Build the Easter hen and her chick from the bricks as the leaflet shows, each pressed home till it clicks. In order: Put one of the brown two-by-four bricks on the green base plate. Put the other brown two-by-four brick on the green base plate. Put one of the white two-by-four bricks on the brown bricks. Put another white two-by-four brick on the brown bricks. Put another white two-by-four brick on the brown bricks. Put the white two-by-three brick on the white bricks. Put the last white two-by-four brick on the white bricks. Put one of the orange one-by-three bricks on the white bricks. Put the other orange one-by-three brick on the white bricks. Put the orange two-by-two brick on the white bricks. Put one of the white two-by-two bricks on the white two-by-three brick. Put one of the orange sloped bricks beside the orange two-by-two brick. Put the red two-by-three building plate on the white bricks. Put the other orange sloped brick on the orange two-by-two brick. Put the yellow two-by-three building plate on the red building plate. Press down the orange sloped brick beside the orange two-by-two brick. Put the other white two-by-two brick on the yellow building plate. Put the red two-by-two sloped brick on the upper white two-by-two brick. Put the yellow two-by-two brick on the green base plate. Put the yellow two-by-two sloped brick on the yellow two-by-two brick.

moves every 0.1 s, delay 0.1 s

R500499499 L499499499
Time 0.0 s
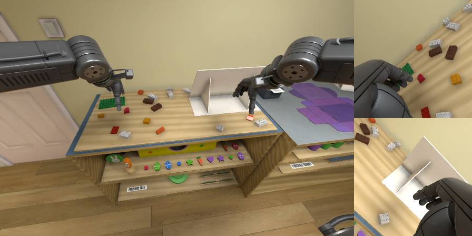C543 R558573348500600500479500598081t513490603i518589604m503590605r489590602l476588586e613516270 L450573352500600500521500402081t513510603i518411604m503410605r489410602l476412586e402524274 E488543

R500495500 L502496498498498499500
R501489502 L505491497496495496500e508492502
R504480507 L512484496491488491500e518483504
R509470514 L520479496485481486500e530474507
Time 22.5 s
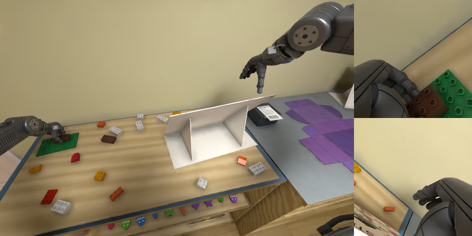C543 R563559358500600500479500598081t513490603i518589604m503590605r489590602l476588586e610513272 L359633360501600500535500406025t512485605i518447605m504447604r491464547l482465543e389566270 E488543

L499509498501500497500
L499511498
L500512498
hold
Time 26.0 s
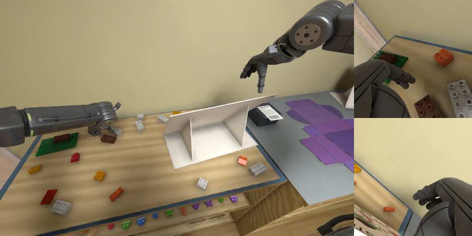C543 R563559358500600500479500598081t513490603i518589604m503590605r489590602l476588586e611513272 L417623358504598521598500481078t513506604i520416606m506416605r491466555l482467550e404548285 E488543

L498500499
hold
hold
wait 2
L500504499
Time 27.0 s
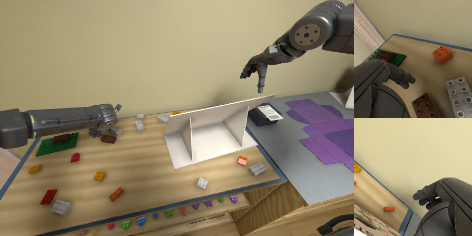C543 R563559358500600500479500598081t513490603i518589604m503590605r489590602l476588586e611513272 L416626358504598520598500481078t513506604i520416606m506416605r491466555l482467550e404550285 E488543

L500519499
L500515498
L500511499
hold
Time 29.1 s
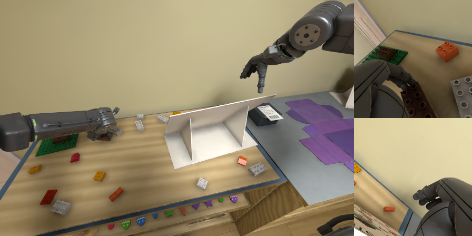C543 R563559358500600500479500598081t513490603i518589604m503590605r489590602l476588586e610513272 L410628357502598521599500487058t513495604i520424605m506424605r491466552l483467548e402551284 E488543

L430481489500481500500t502468494r500500498l500500498e481494484
L424485488500479500500i499517499r500500498l500500498e484498487
L422491487500478500500e487502488
L422496487500478500500r500499498l500499498e491508492
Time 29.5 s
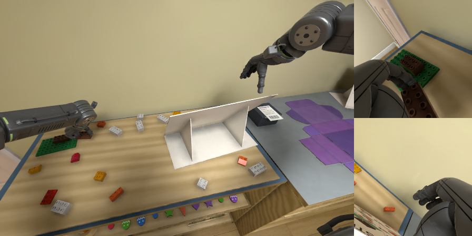C543 R563559358500600500479500598081t513490603i518589604m503590605r489590602l476588586e611514272 L387623354498598521600500509058t513495605i520425605m506425605r492467550l482467545e397550279 E488543

L428501488500480500500
L438505489500483501500
L454509492500487501500r500499498l500499499
L470511494500492501500
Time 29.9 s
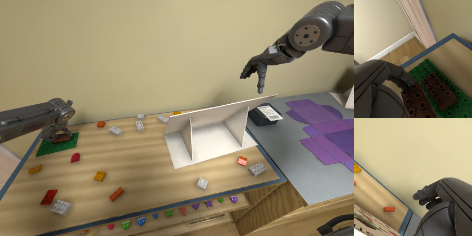C543 R563559358500600500479500598081t513490603i518589604m503590605r489590602l476588586e611514272 L366624351495598520596500529058t513495605i520425605m506425605r492465548l482466544e395554277 E488543

L485509496
hold
hold
hold
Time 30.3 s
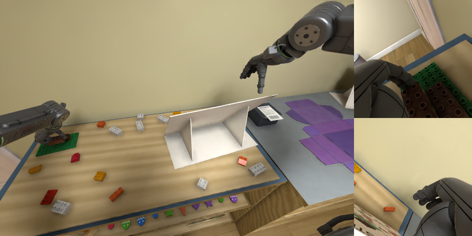C543 R563559358500600500479500598081t513490603i518589604m503590605r489590602l476588586e611513272 L362626350493598519595500532058t513495605i520425605m506425605r492465547l482465543e396557278 E488543

hold
L502500498502499500500
L504501497503498500500
L503506496
L502512497
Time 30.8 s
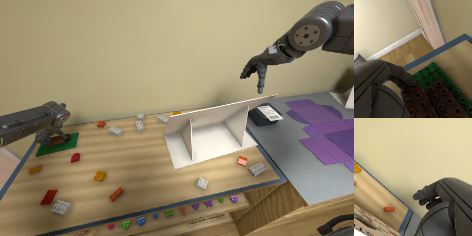C543 R563559358500600500479500598081t513490603i518589604m503590605r489590602l476588586e611513272 L363627350493597521594499533058t513495605i520425605m506425605r492465547l482465543e395557277 E488543

L500515499
L500514501
L500511501
L500507501
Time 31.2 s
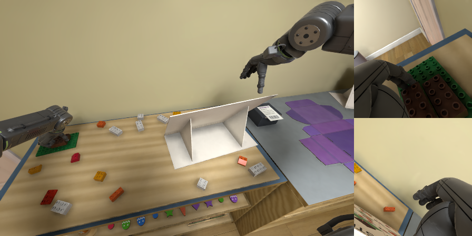C543 R563559358500600500479500598081t513490603i518589604m503590605r489590602l476588586e611513272 L363632350493597521594499534058t513495605i520425605m506425605r492465547l482465543e396560278 E488543

hold
L500501499
hold
hold
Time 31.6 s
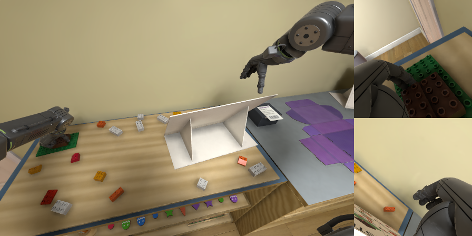C543 R563559358500600500479500598081t513490603i518589604m503590605r489590602l476588586e611514272 L363633350493597522594499534058t513495605i520425605m506425605r492465547l482465543e397561279 E488543

hold
L500503499t504463492i498520499m499520497r500499500
L500505499t504459489i498522498m499522496
L500508499t504458489
L500510498
L500512499
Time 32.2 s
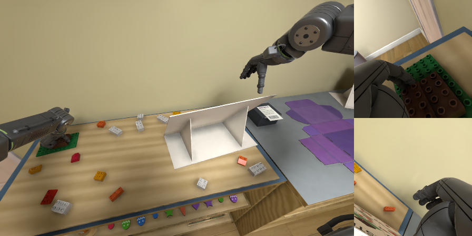C543 R563559358500600500479500598081t513490603i518589604m503590605r489590602l476588586e610514272 L362633351493597522594500534057t513494605i520425605m506425605r492464547l482465543e397561280 E488543

L500514499
L499514499
hold
hold
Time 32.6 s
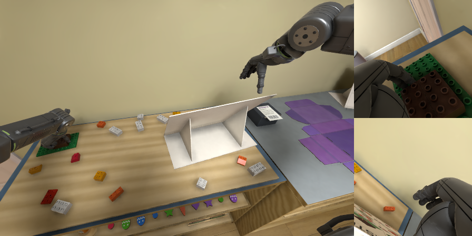C543 R563559358500600500479500598081t513490603i518589604m503590605r489590602l476588586e610514273 L362634351492597522594500533057t514494605i520425605m506425605r492464547l482465543e397562280 E488543

hold
L500507499t501467494i499517500m499516498
L500503499500500500500t500489500i500506501m500506500
L500502499t500501500i500499500m500499500
L500501499t500501500m500499500
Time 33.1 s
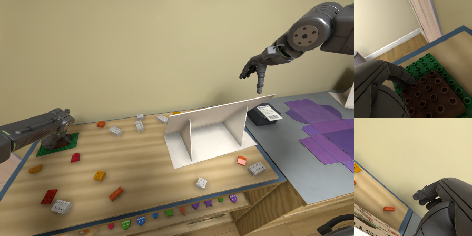C543 R563559358500600500479500598081t513490603i518589604m503590605r489590602l476588586e610513273 L362634351492597522594500533059t514495605i521424606m506424605r492464547l482465543e396562280 E488543

L500500499t500501500i500498500m500498501
L500498499t500501500i500498500m500497501
L500493499t500506499i500495500m500493501r500501501l500500501e501493502
L502487500500501500500t500511499i499493500m499487500r500501504l500501503
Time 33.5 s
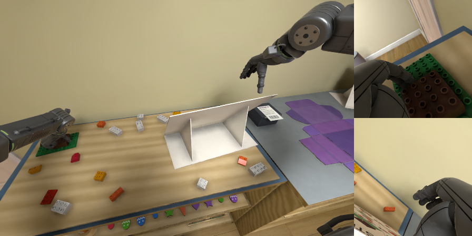C543 R563559358500600500479500598081t513490603i518589604m503590605r489590602l476588586e611513272 L363634350492597522594500533064t514498604i521421605m506422605r492464547l482465543e397561279 E488543

L510479503499504499500t499508500i499495500r500501503
L521474506498509499500i500497500m499497500r500502503l501502503
L536473512496515499500t499499500i500501500m500503500r500502503l501501503
L549475518494521499500t500499500m500505500l501501502
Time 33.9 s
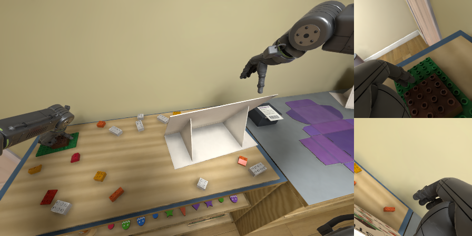C543 R563559358500600500479500598081t513490603i518589604m503590605r489590602l476588586e611513272 L367628352494598521596500528081t513507604i520414605m505412605r492466551l482467547e396555278 E488543

L560478523493526499500t500499500i500501500m500503500r500500502
L566482525492529499500l500500502e518487515
L569486526492530500500r500500501e523489518
L570490525492531500500r500500501e526492520
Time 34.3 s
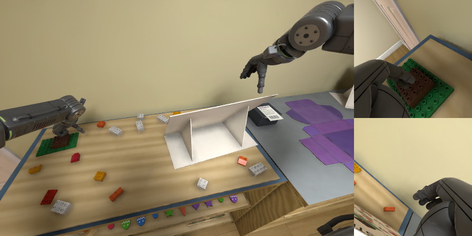C543 R563559358500600500479500598081t513490603i518589604m503590605r489590602l476588586e611513272 L385621359499599514600501501078t513506604i520415605m505416605r492467554l482468549e401551282 E488543

L570494526492531501500e530495520
L569498525492530501500r500499501
L563503523493527502500
L555507519494523502500
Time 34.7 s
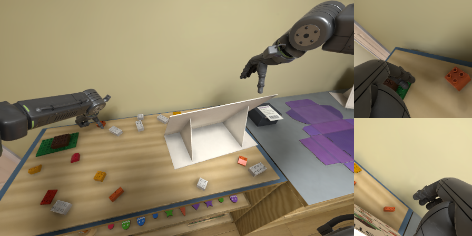C543 R563559358500600500479500598081t513490603i518589604m503590605r489590602l476588586e611513272 L407619367501600505595500468078t513506604i520415605m505416605r492466555l482467550e410550289 E488543

L540510514496517502500
L526511508498512501500
L513509503
hold
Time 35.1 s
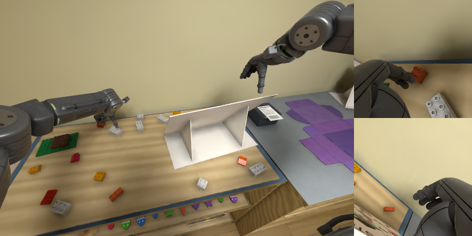C543 R563559358500600500479500598081t513490603i518589604m503590605r489590602l476588586e610513271 L420623372500600500587500451078t513506604i520415605m505416605r492466555l482467550e416553292 E488543

hold
hold
hold
L499504499
L499509499
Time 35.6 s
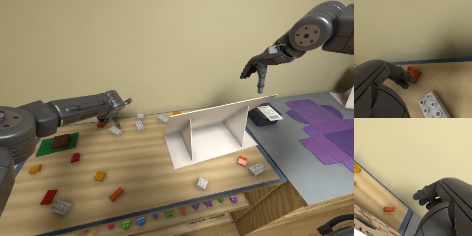C543 R563559358500600500479500598081t513490603i518589604m503590605r489590602l476588586e611513272 L421623372500600500586500449078t513506604i520415605m505416605r492466555l482467550e416553292 E488543

L499516499
L499520499
L499521499e507512502
L499519498
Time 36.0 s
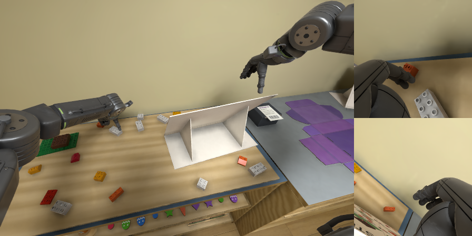C543 R563559358500600500479500598081t513490603i518589604m503590605r489590602l476588586e611514272 L421628372500600500586500449078t513506604i520415605m505416605r492466555l482467550e418557293 E488543

L500515498
L500510498
L499506499
L499503499
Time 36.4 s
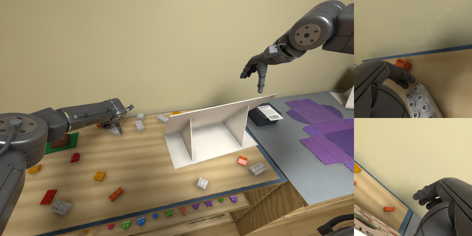C543 R563559358500600500479500598081t513490603i518589604m503590605r489590602l476588586e611513272 L421633372500600500586500449078t513506604i520415605m505416605r492466555l482467550e419559293 E488543

hold
hold
hold
L499501498t500496500i500503500m500503500
L499502498t500494500i500505500m500506500
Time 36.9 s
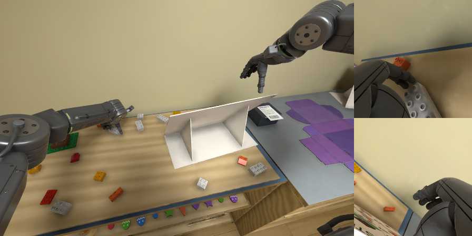C543 R563559358500600500479500598081t513490603i518589604m503590605r489590602l476588586e611513272 L421634372500600500586500449078t513506604i520416605m505416605r492466555l482467550e419559293 E488543

Lt500494500
L500501499t500495500i500504500m500505500
L500500499t500494500i500504500m500505500
Lt500494500i500504500m500505500
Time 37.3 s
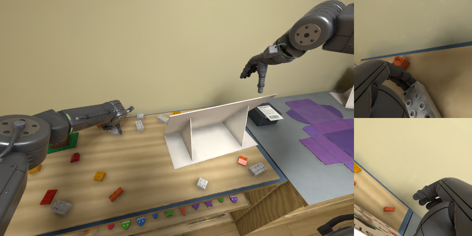C543 R563559358500600500479500598081t513490603i518589604m503590605r489590602l476588586e611513272 L421634372500600500586500449064t513498604i520422605m505422605r492466555l482467550e419560293 E488543

Lt500499500i500504500m500501500
Lt500494500i500502500m500503500
L499494498t501481499i499507500m500508499r500500498l500500498
L497487498500501500500t502469496i499513500m500514498
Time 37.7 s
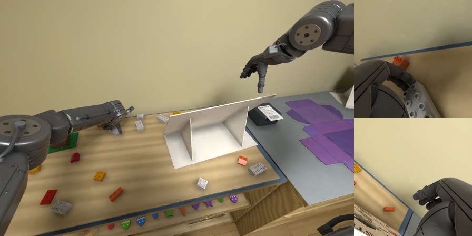C543 R563559358500600500479500598081t513490603i518589604m503590605r489590602l476588586e611513272 L421634372500600500586500449061t513497604i520424605m505424605r492466555l482467550e419559293 E488543

L489480496500504500500t502468495i499515500m500516498r500500497l501500498
L478476492500507500500t502468494i499517499m500518497l501499498
L463475487500512500500r500500498e463477480
L449476483500517500500r500500498l500500498
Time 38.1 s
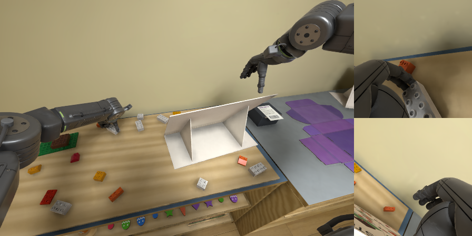C543 R563559358500600500479500598081t513490603i518589604m503590605r489590602l476588586e610513271 L417629371500600500584500445058t513495604i520424605m505424605r492466552l483467547e412554290 E488543

L438480480500521499500t501468494r500500498l500500498
L431483478500523499500
L428487477500524499500r500500498l500500498e452494457
L427491477500524500500e459499458
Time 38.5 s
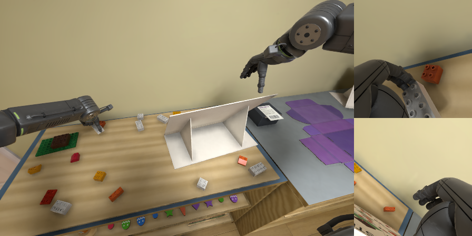C543 R563559358500600500479500598081t513490603i518589604m503590605r489590602l476588586e611513272 L398622365500600500569500428058t513495604i520425605m506425605r492466550l482467545e395549277 E488543

L427494477500524500500e466504463
L428498478500524500500r499499499l500499499e473509467
L435502479501522500500
L444506482501519501500
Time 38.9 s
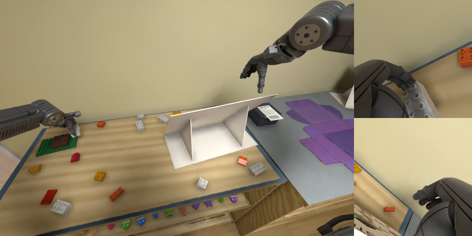C543 R563559358500600500479500598081t513490603i518589604m503590605r489590602l476588586e611513272 L375621358501600499548499412058t512495604i520425605m506425605r492466548l482466543e386551266 E488543

L459510487501513501500
L474511491501509501500t503467494r500499499l500499499
L487509495
hold
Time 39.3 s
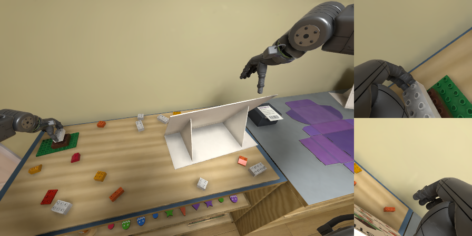C543 R563559358500600500479500598081t513490603i518589604m503590605r489590602l476588586e611514272 L363625355501600500535500406058t513495604i520425605m506425605r491465547l482465543e384556263 E488543

hold
hold
L500499499
hold
hold
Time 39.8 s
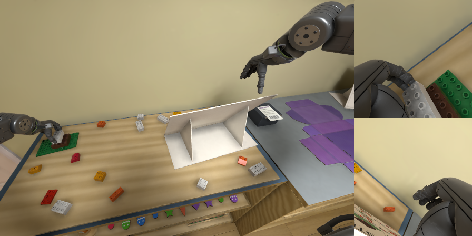C543 R563559358500600500479500598081t513490603i518589604m503590605r489590602l476588586e611513272 L361626354500600500534500406058t513495605i520425605m506425605r491465547l482465542e384557263 E488543

L501501499499500501500
L501504499
L501506499
L501505499
L500503499
